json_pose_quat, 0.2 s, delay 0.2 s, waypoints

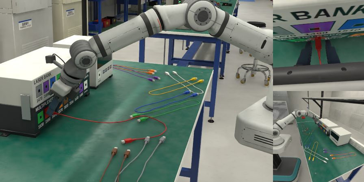R 614 599 68, 46 18 -87, 38 -92 1, 28. Base. Camera -304 1319 521, 59 -74 -32, -78 -63 3
{"arm": {"position": [0.614, 0.599, 0.068], "rotation": [0.044, -0.947, -0.191, -0.253], "gripper": 0.028}, "base": [0.000, 0.000, 0.000]}

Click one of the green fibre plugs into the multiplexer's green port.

{"arm": {"position": [0.592, 0.575, 0.112], "rotation": [0.063, -0.930, -0.263, -0.250]}}
